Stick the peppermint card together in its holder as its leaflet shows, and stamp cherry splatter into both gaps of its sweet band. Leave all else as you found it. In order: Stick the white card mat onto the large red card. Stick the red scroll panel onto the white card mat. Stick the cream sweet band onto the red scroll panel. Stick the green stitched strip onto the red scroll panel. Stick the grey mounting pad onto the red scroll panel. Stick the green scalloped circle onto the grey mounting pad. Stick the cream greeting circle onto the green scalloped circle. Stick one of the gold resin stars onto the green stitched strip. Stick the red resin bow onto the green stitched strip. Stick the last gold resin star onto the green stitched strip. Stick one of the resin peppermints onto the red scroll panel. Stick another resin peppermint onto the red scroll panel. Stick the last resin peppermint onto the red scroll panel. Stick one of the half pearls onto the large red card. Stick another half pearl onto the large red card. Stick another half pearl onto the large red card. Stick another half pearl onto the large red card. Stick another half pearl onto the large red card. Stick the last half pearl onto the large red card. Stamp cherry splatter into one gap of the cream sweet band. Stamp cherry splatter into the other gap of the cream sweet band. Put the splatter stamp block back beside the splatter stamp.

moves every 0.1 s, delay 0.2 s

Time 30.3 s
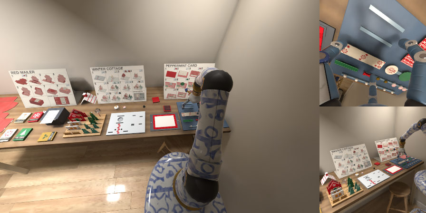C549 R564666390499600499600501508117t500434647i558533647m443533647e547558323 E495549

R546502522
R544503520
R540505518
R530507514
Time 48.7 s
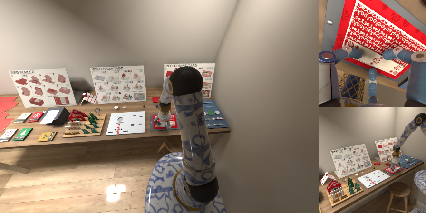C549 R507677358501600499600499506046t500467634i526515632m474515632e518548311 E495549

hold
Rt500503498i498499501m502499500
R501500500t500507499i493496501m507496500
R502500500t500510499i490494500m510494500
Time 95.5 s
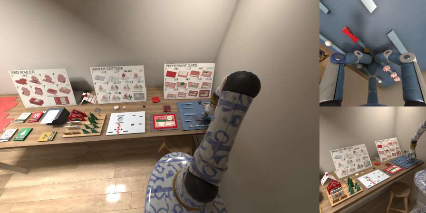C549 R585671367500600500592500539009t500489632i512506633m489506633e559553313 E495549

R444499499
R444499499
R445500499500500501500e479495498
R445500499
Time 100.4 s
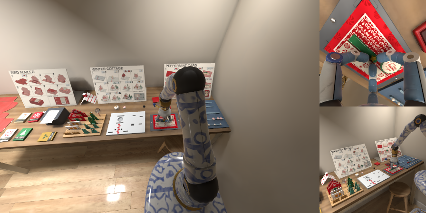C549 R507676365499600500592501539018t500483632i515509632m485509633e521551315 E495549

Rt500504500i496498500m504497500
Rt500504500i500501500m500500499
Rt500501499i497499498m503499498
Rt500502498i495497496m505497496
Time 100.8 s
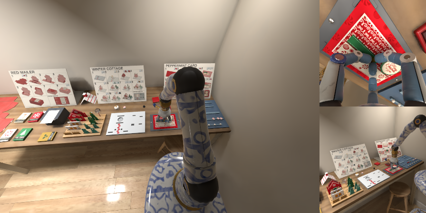C549 R507677365499600500592501539010t500489633i512506633m488507633e521551316 E495549

hold
R500500500t500502498
R500497500
R500494500t500503497i494496496m506497496
R502493500t500504497i493496496m507497496
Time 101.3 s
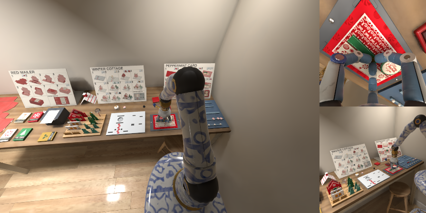C549 R507677365499600500592501539009t500489633i511506633m488507633e521551315 E495549

R503493501t500505497i492496495m508496495
hold
hold
hold
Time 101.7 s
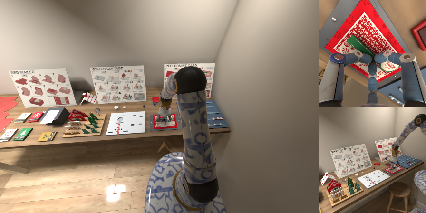C549 R508674365499600500592501539009t500488632i511506633m489506633e521550314 E495549

R500502500
R499505499
R498505499
R499505499
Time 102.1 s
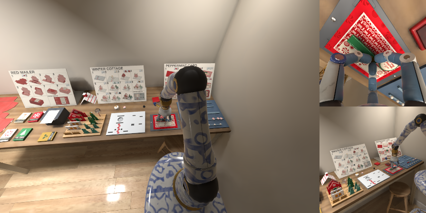C549 R508674365499600500592501539009t500489632i511506633m489506633e521550314 E495549

R500503500500501500500
R500502500t500504497i494497496m506498496
Rt500501499i498499499m502499499
Rt500499500i501500500m499500500
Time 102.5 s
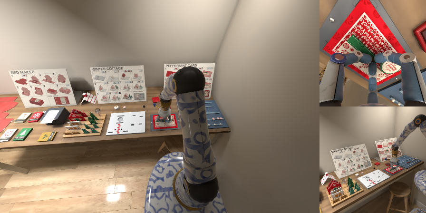C549 R508676365499600500593501538009t500489632i511506633m489506633e521551315 E495549

Rt500498500i501501500m499501500
Rt500498500i502501500m498501500
Rt500497500i502501500
Ri501501500m499501500
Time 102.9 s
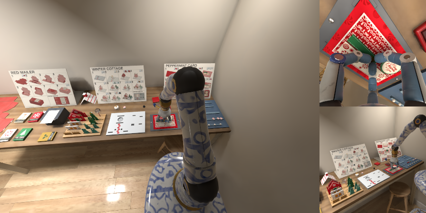C549 R508677365499600500593501538010t500488632i512506633m488506633e521551315 E495549

hold
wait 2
R500500500500501500500t500505500i495497500m505498500
R500501499500502500500
Rt500505500i495497500m505497500
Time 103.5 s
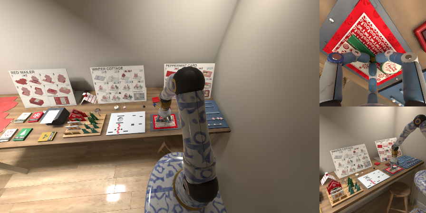C549 R508677365499600500593501538015t500485632i513507633m487508633e521551315 E495549

Rt500500499i498499499m501499499
R500499499t500502497i495497496m504497496
R500498499t500505496i493496494m507496494
R500498500i492496494m508496494
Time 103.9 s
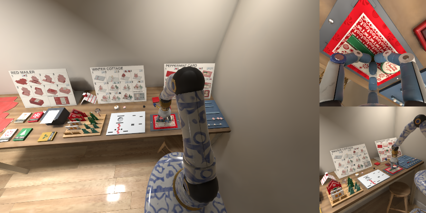C549 R508677365499600500593501536009t500488633i511506634m489506634e520551315 E495549

hold
hold
hold
R502500501500499500500
R503501501500498500500
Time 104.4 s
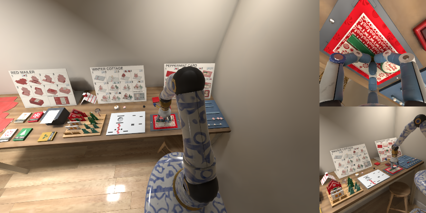C549 R508676365499600500593501536009t500487633i510506633m489506633e521550315 E495549

hold
hold
R500500500
Rt500504497i494497495m506497495
Rt500501499i498499498m502499498
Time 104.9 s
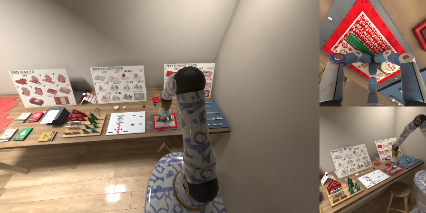C549 R508676365499600500593501538009t500487633i510506633m489506633e521551315 E495549

R500500500t500499500i501500500m499500500
Rt500498500i501501500m499501500
Rt500497500i502501500m498501500
Ri503502500m498502500
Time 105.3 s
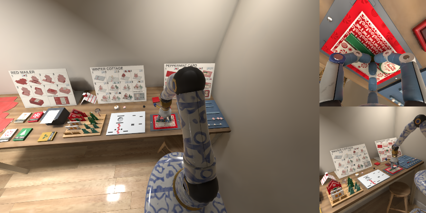C549 R508676365499600500593501538010t500487632i511506633m489506633e521551315 E495549

Rm498501500
hold
hold
hold
R500498500
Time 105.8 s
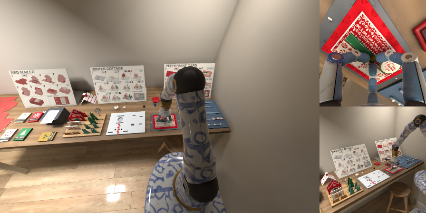C549 R508676365499600500593501538016t500484632i514508633m486508633e521551315 E495549

R500495500t500503500i497498499m503498499
R499496499t500505500i495497499m505497499
Rt500505500m505497500
R499503499t500505500i496498500m504498500
R499505499t500504500i496498500m504498500
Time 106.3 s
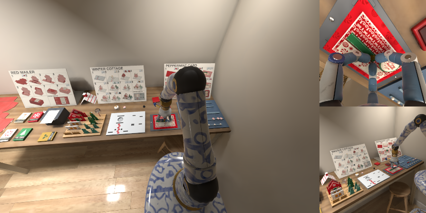C549 R508675365499600500593501538011t500487632i512506633m489506632e521550315 E495549

R500505500t500504500i496498500m504498500
R500504500t500505500i496498500m504497500
R500504500t500503498i495497497m505497497
Rt500511492i486492488m514492488
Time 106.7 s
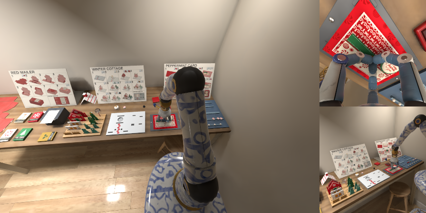C549 R508676365499600500593500538000t500492632i507504632m493504632e521551315 E495549

Rt500517486i478487478m522487478
Rt500519484i476486475m523487475
Rt500517486i478487477m522487478
hold
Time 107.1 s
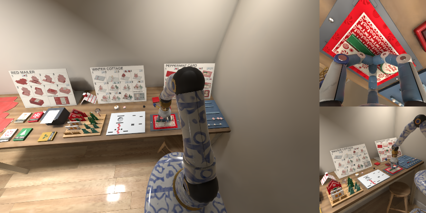C549 R508677365499600500593500538000t500494631i506503631m494503631e521551315 E495549

R501498499
R501492499i479487478
R505486500499502500500t500510491i485491485m515491485
R512484500500504500500t500498497i498499495m502499495
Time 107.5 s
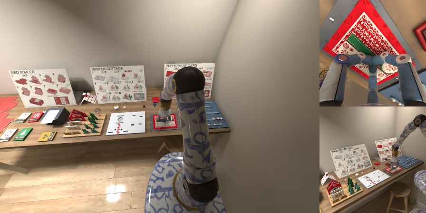C549 R508676365499600500593501538000t500494631i505503632m495503631e521551315 E495549

R526487501500505500500t500490502i508505501m492505501
R540491501500506500500t500490502i509506502m491506502e521494496
R549495501500507500500e525496498
R551498500500506500500i504502501
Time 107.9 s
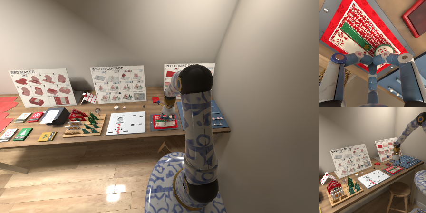C549 R516670365499600500595501532006t500488632i509505631m491505630e524547312 E495549

R552500500499506499500
R552500500499506499500
R553500500500506500500
R552500500500507500500
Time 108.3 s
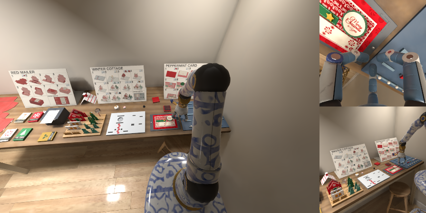C549 R538669365500600499597501523018t500483633i515508633m486509633e534546311 E495549

R549502500500507499500
R545503501500506499500
R535504500500505499500
R524504500500504499500
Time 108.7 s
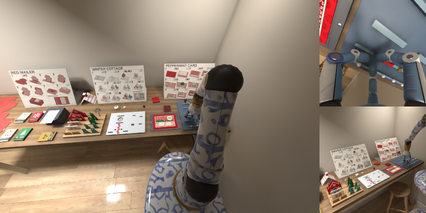C549 R560670365499600499599501513018t500483633i515508633m485509633e544548312 E495549

R511503500500503500500
hold
hold
R500499500
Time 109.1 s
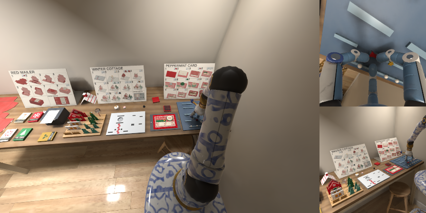C549 R569671365499600499600501507018t500483633i515508633m485509633e549550314 E495549

R501500500
R500504500
R500508499
R500510499
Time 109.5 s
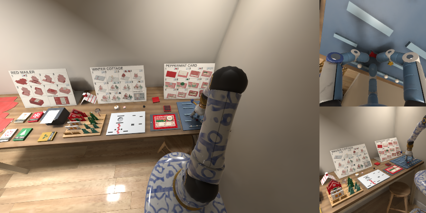C549 R569672366499600499600501507018t500483633i515508633m485509633e549550314 E495549

R500509500t500503500i498499500m502498500
R500505500t500506500i496498500m504497500
R500502500i496498500m504497500
Rt500505500i496497500m504498500
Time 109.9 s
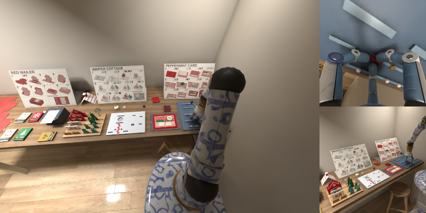C549 R569675365499600499600501507016t500485633i514508633m486508633e550552316 E495549

Rt500500499i496497500m505498500
Ri500500499m505498500
Rt500501500i498500499m501500500
Rt500503499i495499497m503499497
Ri495498497
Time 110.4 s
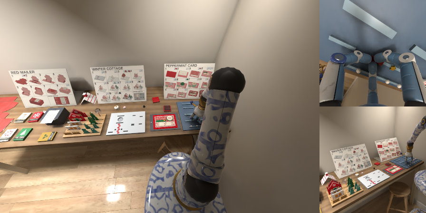C549 R569676365499600499600501507007t500488632i512505633m491505634e550552316 E495549

Rt500503498i494497496m504498496
Rm504498497
Rt500503498
R500495500i494497496
R497490500
R486487500m504498497
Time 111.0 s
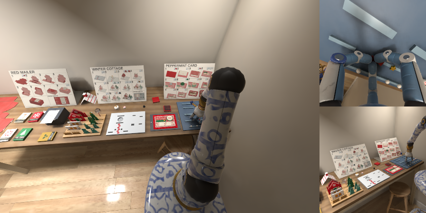C549 R569675365499600499600501507006t500489632i511505633m491505632e550552316 E495549

R474486500
R460490500
R449495499
R445498500
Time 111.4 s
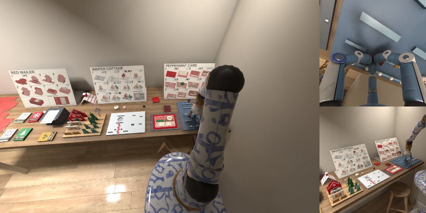C549 R561670365500600500600500507005t500490632i510505633m491504632e546548313 E495549

R444499500e478497497
R444500499
R445500499
R445500500
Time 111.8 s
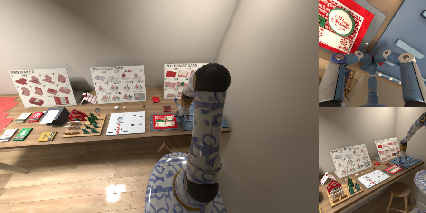C549 R537669365500600499600500507005t500490632i510505633m491504632e535546311 E495549

R445501500
R447505499
R452508499
R464510500
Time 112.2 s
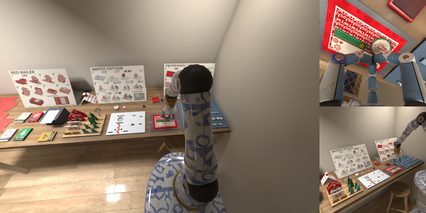C549 R513670365500600499600500507005t500490632i510505633m491504632e523547311 E495549

R477510500
R489507500
hold
R500500500
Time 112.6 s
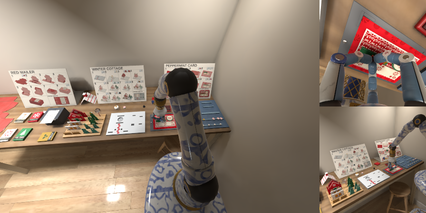C549 R499674364500600499600500507005t500490632i510505633m491504632e515550313 E495549

hold
hold
R501502500
R500505500501500501500
R500506500
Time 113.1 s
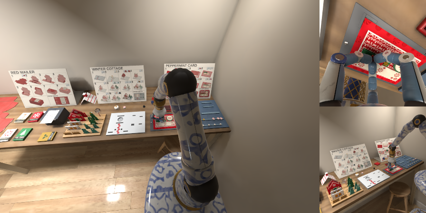C549 R499674365500600499600500507005t500490632i510505633m491504632e514551313 E495549

R500505499
R500503499
R500502500t500502499i496498498m503499498
Rt500501500i498499500m501500500
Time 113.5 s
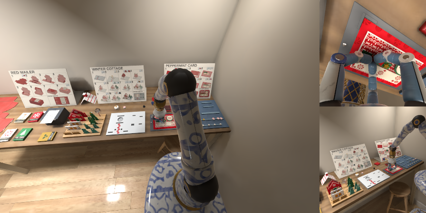C549 R499676365499600500600501507005t500490632i511505633m491505632e514552314 E495549

Rt500499500i501500500m499500500
Rt500498500i501501500m499501500
Rt500497500i502501500m498501500
Rt500497500i503502500m498501500
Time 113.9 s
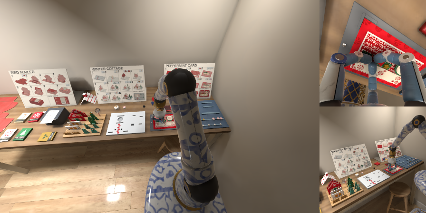C549 R499677365499600500600501507006t500489632i511505633m491505632e514552314 E495549

Rm498501500
Ri501501500m498501500
hold
Ri499500500m499501500
Rt500500501
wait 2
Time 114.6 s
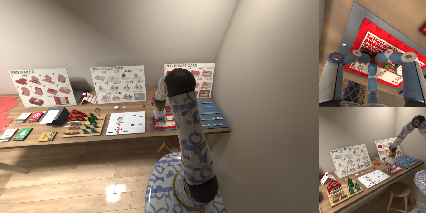C549 R499677365499600500600501507013t500486632i513507632m488507632e514552314 E495549

R500496500
R501493500t500503500i498499500m502499500
R505494500t500505500i496498500m504498500
R508498500t500505500i496498500
R506502501t500505500i496498500m504498500
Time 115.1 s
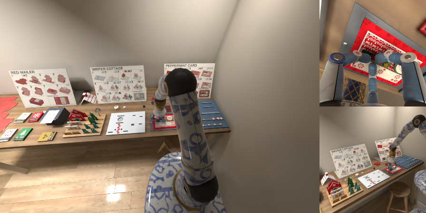C549 R499675365499600500600501507010t500488633i512506633m488506632e515551314 E495549

R502505501t500505500i496498500m504498500
R500505500t500504500i496498500m504498500
R500504499t500503500i496497500m504497500
Rt500507495i491494493m509494493
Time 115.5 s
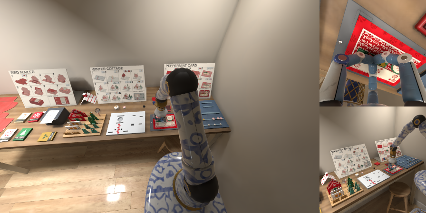C549 R501676365499600500600501507000t500493633i507505633m493505633e516551314 E495549

Rt500514488i482489483m518489483
Rt500519483i476486474m524486474
Rt500518485i478487476m522487477
R500502500i478487477
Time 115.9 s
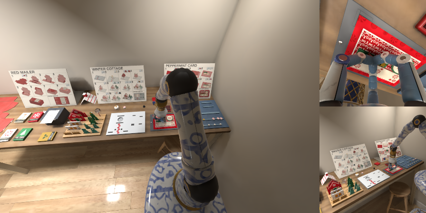C549 R501676365499600500600501507000t500495631i506504632m495504631e516551314 E495549

R500498500
R501492500t500517486i478487478m521487478
R505487500t500510491i485491485m515490485
R511485499500501500500t500498497i498498495m502498495
R525487500500502500500t500488501i508504500m492504500
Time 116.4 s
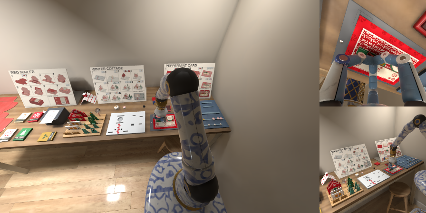C549 R501674365499600500600501507000t500495632i506504632m495504631e516551313 E495549

R539492501t500489502i509505502m490505502
R547496501499501499500t500492502m492505503
R549498501499502499500
R550499501500502500500
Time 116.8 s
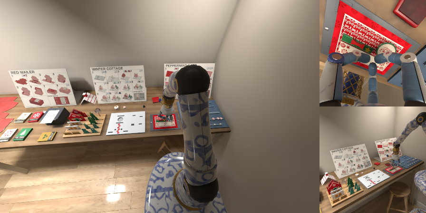C549 R514670365499600500600501506014t500484632i512507632m487507632e521547311 E495549

R551500501500502500500i501501500
R552500501
R551500501500501499500e526501502
R551500500500502499500
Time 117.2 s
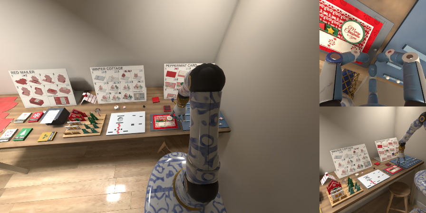C549 R536669366499600500600501503019t500483633i515508633m485509633e531546311 E495549

R551500500
R550500501500502500500
R550501501
R548502501500501499500
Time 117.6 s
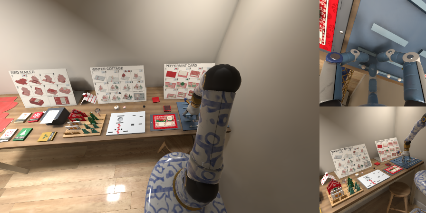C549 R559669366499600500600501501019t500483633i515509633m485509633e542547312 E495549

R543504501500502499500
R533504500
R522505500
R511503500
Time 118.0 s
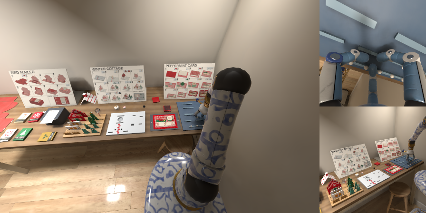C549 R578671366499600499600501498019t500483633i515509633m485509633e552551314 E495549

hold
hold
hold
hold
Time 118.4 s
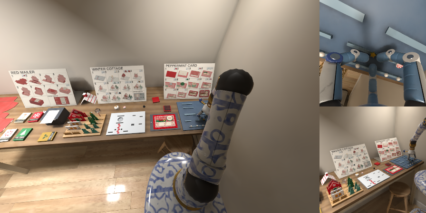C549 R582672366499600499600501498019t500483633i515509633m485509633e555553315 E495549

R499504500
R499508500
R500509500
R500508500t500503500i497499500m502499500
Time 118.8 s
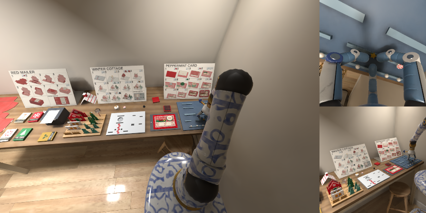C549 R582673366499600500600501498019t500483633i515509633m485509633e555553315 E495549

R500506500t500505500i496497500m504497500
Rt500505500i496497500
Rt500505500i495497500m504497500
R500500500t500504500i500500499m505498500
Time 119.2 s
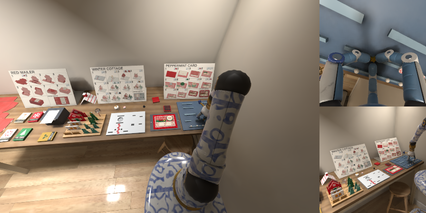C549 R582676366499600499600501498013t500486633i513507633m487507633e556555317 E495549

Rt500499500i500500499m502499500
Rt500502498i496498497m503498497
Rt500503497i493496496m505497495
Rm505498496
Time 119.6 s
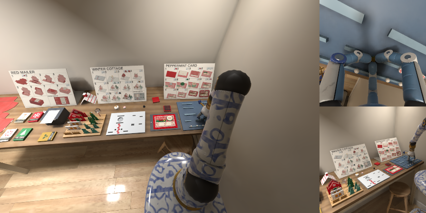C549 R582676366499600500600501498010t500488633i512507633m490506633e556555317 E495549

R500499500t500504497
R499496500
R497491500
R489487500m506497496
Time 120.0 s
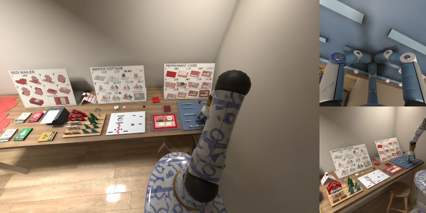C549 R582676366499600500600501498009t500488633i511507633m489506633e556555317 E495549

R479485499
R465489499501500499500
R455493499
R449497499500500499500
